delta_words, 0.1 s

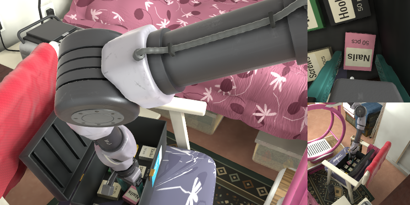R -74 824 544, 12 99 10, 84 -4 -54, 58. Camera 1269, -1 65 76, 100 1 0

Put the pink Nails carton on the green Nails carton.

R right 1 down 12 near 1 tipaway 0 close 9
